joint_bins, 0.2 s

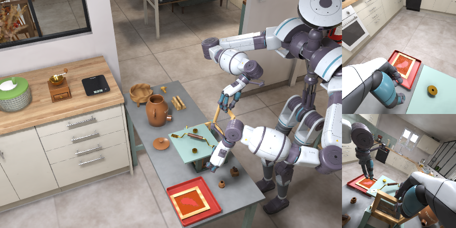R joints 79 36 -76 137 29 -100 90, 534 5 346, 22 10 -97, 98 -2 22, 6, tips 22 44 153, 34 70 155, 9 71 154. L joints 63 46 -53 99 57 -87 100, 727 213 222, -6 -54 -84, -58 -66 47, 30, tips 21 -33 153, 33 -83 155, 9 -83 155. Torso joints 559. Base. Camera 1320 1166 1514, -27 -70 -66, -93 37 -1

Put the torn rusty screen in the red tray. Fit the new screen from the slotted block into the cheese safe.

127 127 129 128 129 125 131 0 128 128 128 128 128 128 128 128 128 127 125 134 127 142 116 148 65 128 128 128 128 128 128 128 128 128 128 128 128 128
